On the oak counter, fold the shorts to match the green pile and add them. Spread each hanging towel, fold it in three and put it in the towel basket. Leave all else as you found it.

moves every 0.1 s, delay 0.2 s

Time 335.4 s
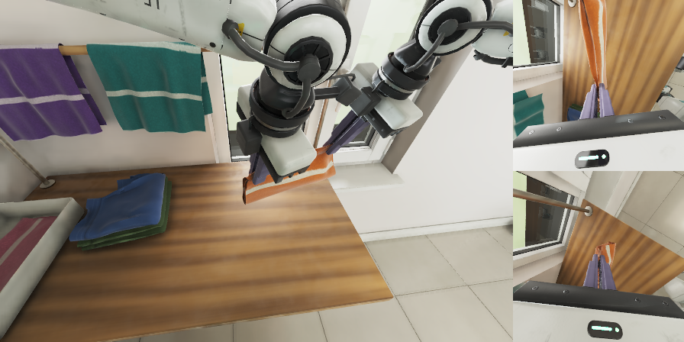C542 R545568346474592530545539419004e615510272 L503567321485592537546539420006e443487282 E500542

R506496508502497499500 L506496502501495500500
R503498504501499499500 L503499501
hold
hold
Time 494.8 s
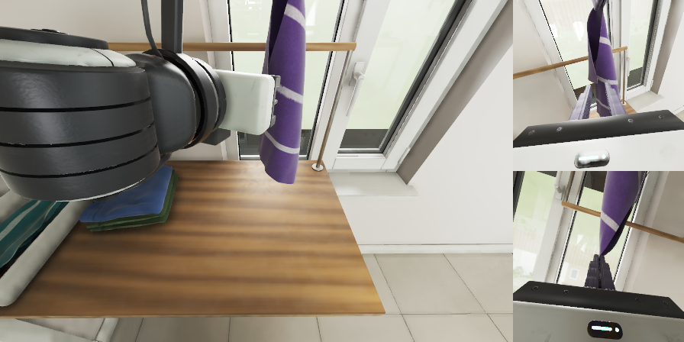C542 R517487357504528596401514500002e584477265 L502528334530523593595500469032e409512289 E500542

L501500513505490499500
L502500513504491499500e524489504
L502500513503493500500e518487501
L501500512503495500500e512492500
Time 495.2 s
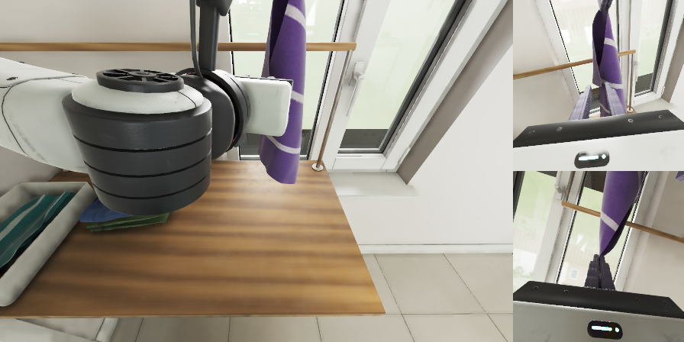C542 R517487357504528596401514500002e584477265 L502529338519517597598500481032e418510292 E500542

L501501511e506498500
L501501511e501501500
L502502511
L502502511
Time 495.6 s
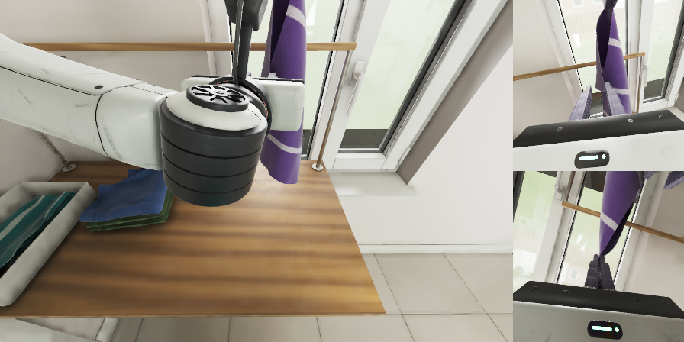C542 R517487357504528596401514500002e584477265 L503529345513514598599500487032e421508292 E500542

L502502510
L501501509
L500501507
L500501504
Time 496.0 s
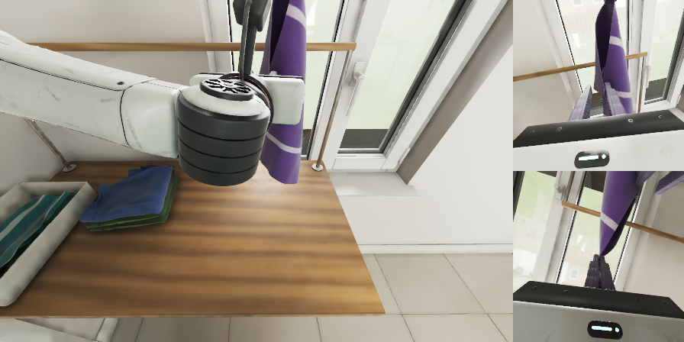C542 R517487357504528596401514500002e584477265 L504530349513514598599500487032e421509293 E500542

L500500502
hold
hold
hold
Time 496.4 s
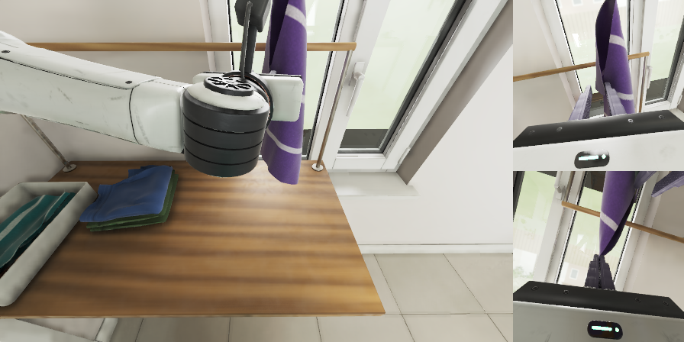C542 R517487357504528596401514500002e584477265 L504530350513514598599500487032e421510293 E500542

hold
hold
hold
hold
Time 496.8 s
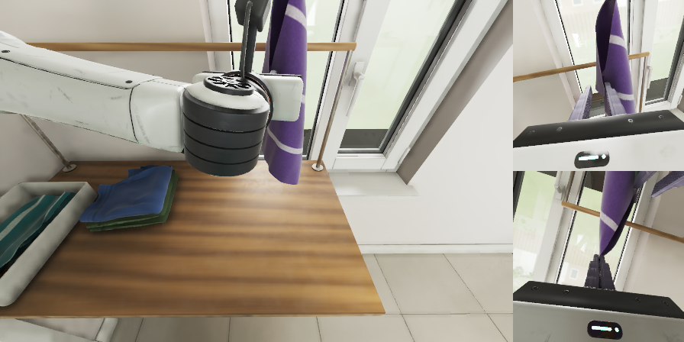C542 R517487357504528596401514500002e584477265 L504530350513514598599500487032e421510293 E500542

hold
hold
hold
hold
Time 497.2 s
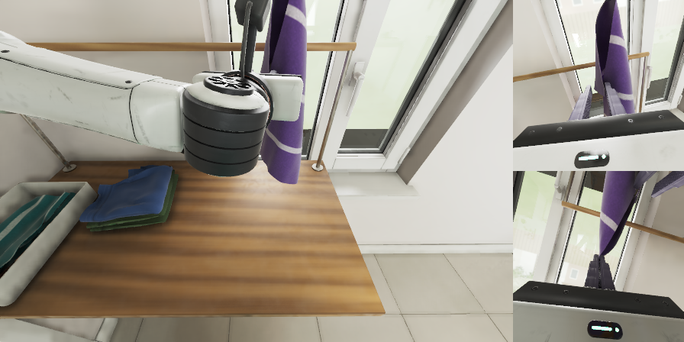C542 R517487357504528596401514500002e584477265 L504530350513514598599500487032e421510293 E500542

hold
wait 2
L499501501
L497502501
L495503502
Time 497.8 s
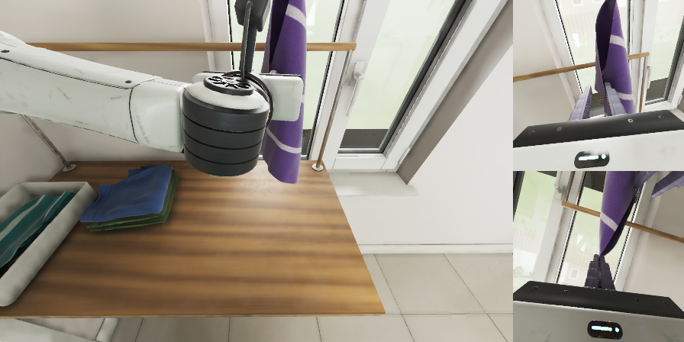C542 R517487357504528596401514500002e584477265 L504530350513514598599500487032e421510293 E500542

L495502503
L495502504
L496502505
L496501506
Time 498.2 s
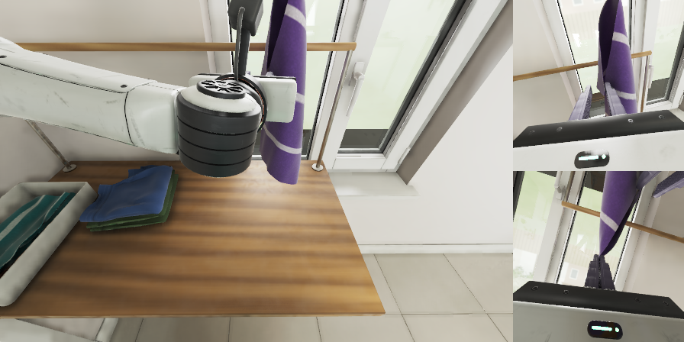C542 R517487357504528596401514500002e584477265 L501531352513514598599500487032e419511293 E500542

L496501506
L497501505
L498500504
hold
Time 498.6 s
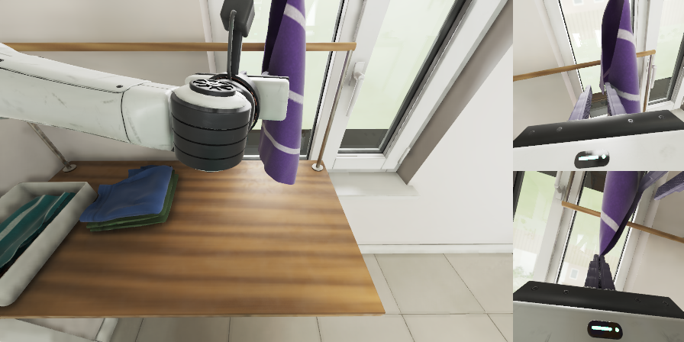C542 R517487357504528596401514500002e584477265 L500531354513514598599500487032e417512292 E500542

hold
L500500500
hold
hold
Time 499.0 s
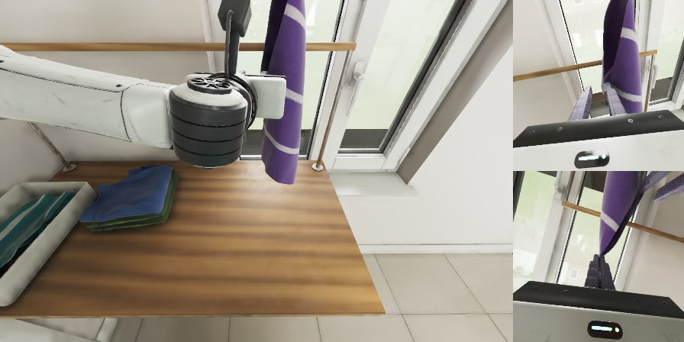C542 R517487357504528596401514500002e584477265 L500531355513514598599500487032e416512292 E500542

hold
hold
hold
hold
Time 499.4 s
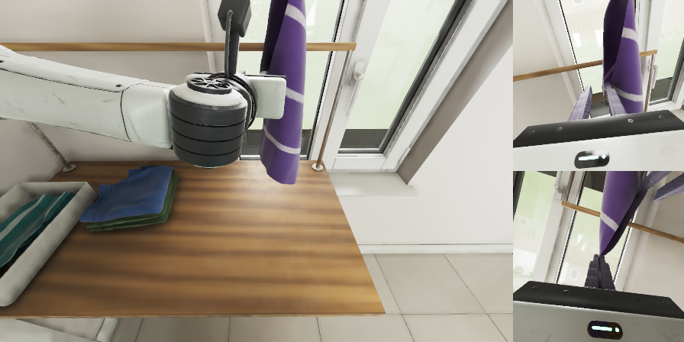C542 R517487357504528596401514500002e584477265 L500531355513514598599500487032e416512292 E500542

hold
L501500500500500500492
L501500501500500500486
L502500501
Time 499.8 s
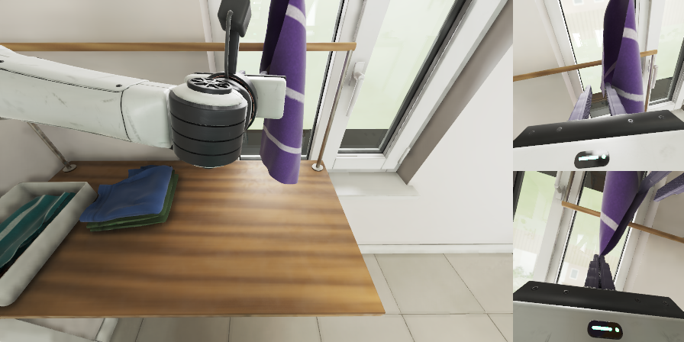C542 R517487357504528596401514500002e584477265 L500531355513514598599500487032e416512292 E500542

L503500500500500500487
L503500500
L503500501500500500495
L502500501
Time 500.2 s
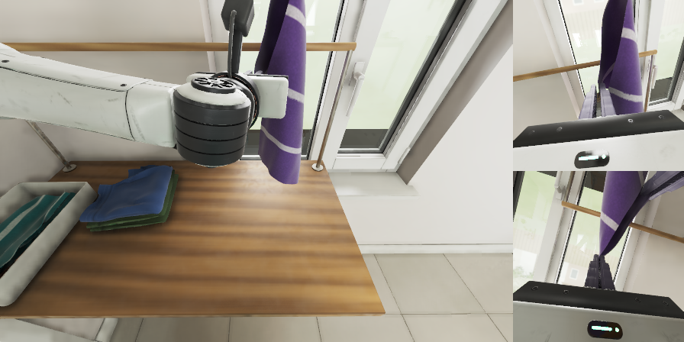C542 R517487357504528596401514500002e584477265 L501531355513514598599500487008e417512293 E500542

L502500500
hold
hold
hold
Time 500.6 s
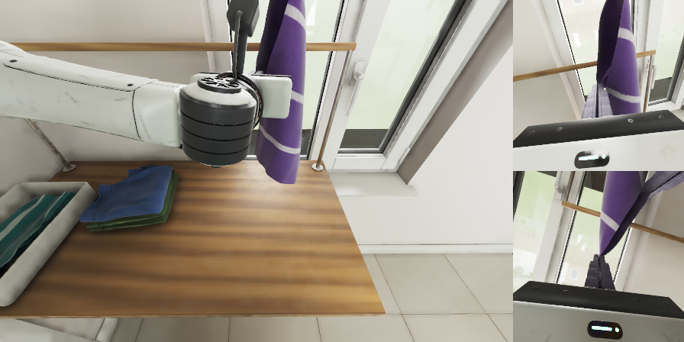C542 R517487357504528596401514500002e584477265 L502531355513514598599500487002e418512293 E500542

hold
hold
hold
hold
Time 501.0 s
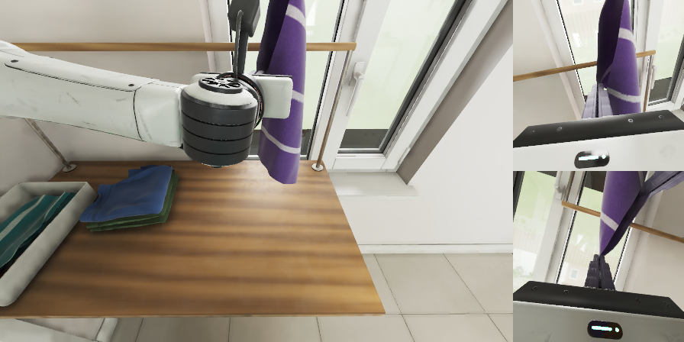C542 R517487357504528596401514500002e584477265 L502531355513514598599500487002e418512293 E500542

hold
hold
hold
hold
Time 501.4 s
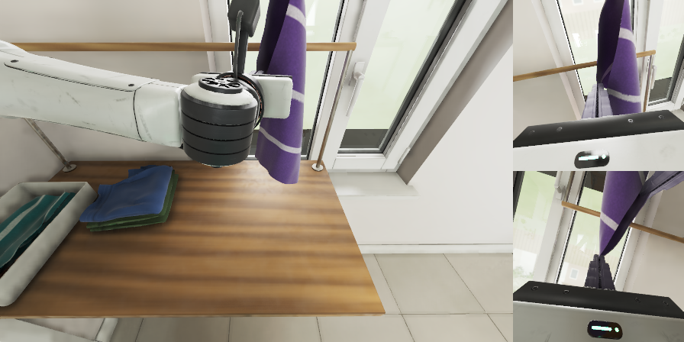C542 R517487357504528596401514500002e584477265 L502531355513514598599500487002e418512293 E500542

hold
hold
hold
hold
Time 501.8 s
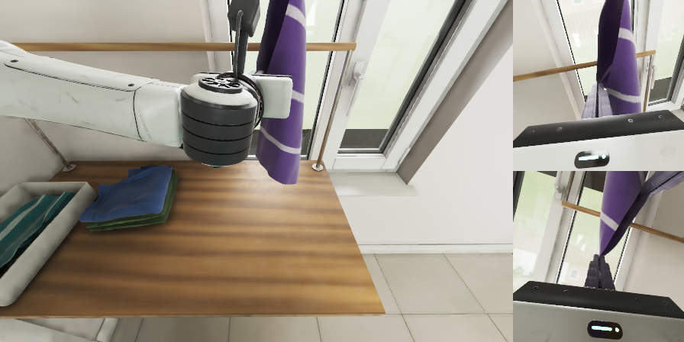C542 R517487357504528596401514500002e584477265 L502531355513514598599500487002e418512293 E500542

hold
hold
hold
hold
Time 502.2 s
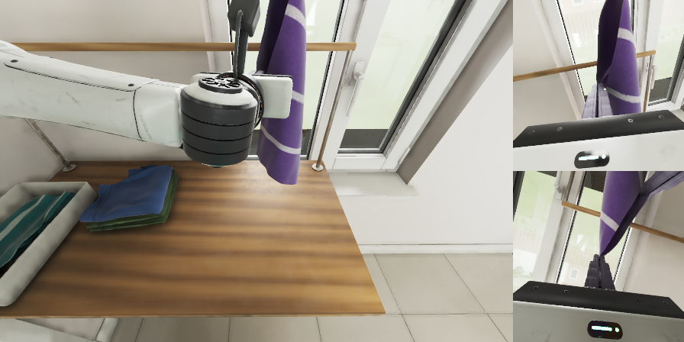C542 R517487357504528596401514500002e584477265 L502531355513514598599500487002e418512293 E500542

hold
hold
hold
hold
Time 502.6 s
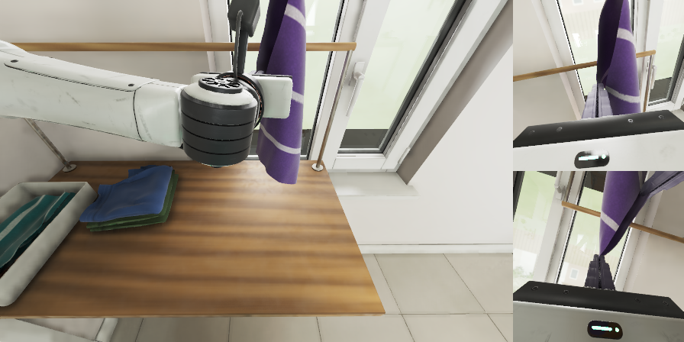C542 R517487357504528596401514500002e584477265 L502531355513514598599500487002e418512293 E500542

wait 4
R501500499500499500500 L499500499499501500500
R502501498500497500500 L498499498499503500500
R503501496500495500500 L496497496498505500500e483497493
R503502494500492500500 L495497493497508501500e477496489
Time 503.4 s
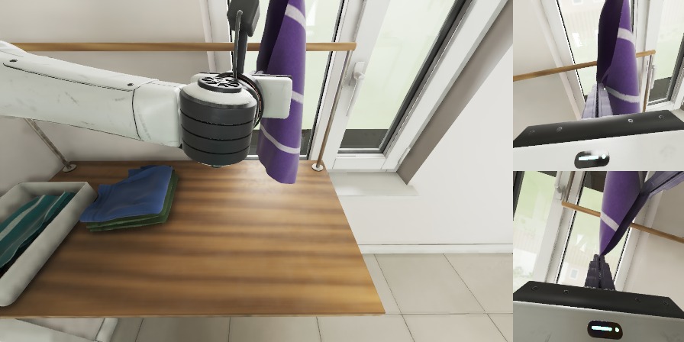C542 R517487356503528596401514499002e586477265 L501531355514515598599500486002e416512292 E500542

R503503491500490500500 L493496491496510501500
R504504490500489500500 L492496490495511501500
R504503489500488500500 L491495489494512502500
R505504487500487500500 L491494487494513502500
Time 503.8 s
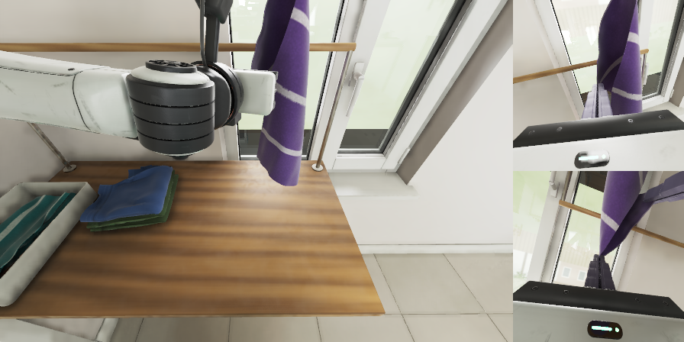C542 R519488353488527595402514484002e597482263 L498530351528521594596500471002e404511286 E500542

R505505486499486500500e531518489 L491494486495514502500
R505505487499486500500e529518489 L491494486495513503500
R504503486500487500500 L492494486495512503500
R504504486500487500500 L493494486495512503500
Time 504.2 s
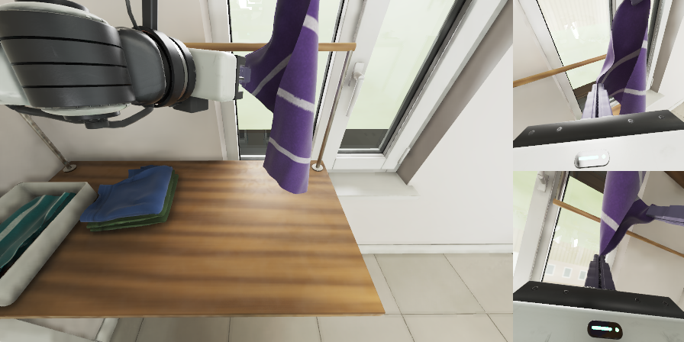C542 R521490347469528591408514464002e610489259 L494527345545530584588500453002e390512276 E500542

R504504485500488500500 L493495486495511503500
R503504484500488500500 L493494485496510503500
R503505483500488500500 L494494483496511503500e488499482
R504505482499488501500 L494494481495511504500
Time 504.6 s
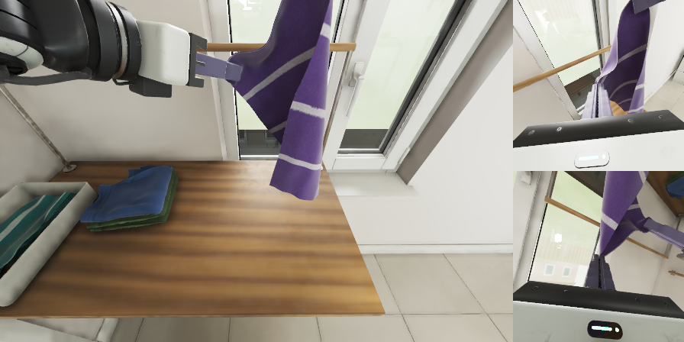C542 R523492340452527583416514447002e620498255 L491524338557537573579500438002e382513267 E500542

R504505481499487501500 L494494480496512504500
R504505480500487500500 L494494479496512504500
R504506478500487500500 L494494478496512504500
R503505477500487500500 L495494477496512505500
